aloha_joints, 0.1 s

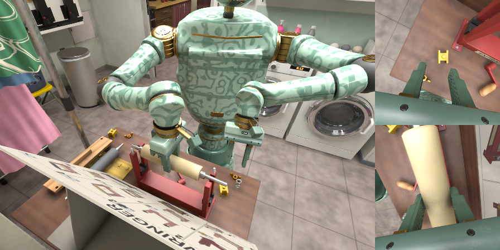R joints 79 28 -62 93 127 -138 -139, 512 -144 178, 0 2 -100, 94 -35 -1, 41. L joints 105 25 -108 119 90 -85 -62, 453 54 136, 38 -8 -92, -12 -99 4, 38. Torso joints 337. Base. Camera 868 -64 619, -77 -8 -64, -11 99 1
[1.825, 0.442, -1.879, 2.073, 1.568, -1.481, -1.084, 0.34, 1.372, 0.491, -1.081, 1.616, 2.216, -2.410, -2.428, 0.37, 0.337, 0.000, 0.000, 0.000]

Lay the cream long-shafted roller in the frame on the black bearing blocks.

[1.825, 0.442, -1.879, 2.074, 1.568, -1.482, -1.083, 0.34, 1.302, 0.483, -1.059, 1.619, 2.133, -2.385, -2.464, 0.01, 0.337, 0.000, 0.000, 0.000]
